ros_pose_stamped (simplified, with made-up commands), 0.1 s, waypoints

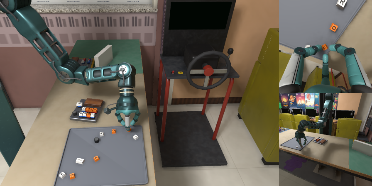R 316 -391 839, 0 0 -100, 58 81 0, 26, tips 0 -21 152, 18 11 153, -18 11 153. Base. Camera -61 -949 1495, 50 64 -58, 79 -62 1
pose: {position: {x: 0.3159, y: -0.3912, z: 0.8390}, orientation: {x: 0.307, y: 0.952, z: 0.000, w: 0.002}}
gripper: {position: 0.0256}
thumb: {thumb_x: 0.0000, thumb_y: -0.0209, thumb_z: 0.1522}
index: {index_x: 0.0183, index_y: 0.0106, index_z: 0.1526}
middle: {middle_x: -0.0183, middle_y: 0.0106, middle_z: 0.1526}
base: {forward: 0.0000, left: 0.0000, turn_left: 0.000}

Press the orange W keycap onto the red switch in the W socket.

pose: {position: {x: 0.3166, y: -0.3918, z: 0.8299}, orientation: {x: 0.307, y: 0.952, z: 0.000, w: 0.002}}
gripper: {position: 0.0255}
index: {index_x: 0.0180, index_y: 0.0110, index_z: 0.1526}
middle: {middle_x: -0.0184, middle_y: 0.0102, middle_z: 0.1526}
base: {forward: 0.0010, left: 0.0001, turn_left: 0.000}
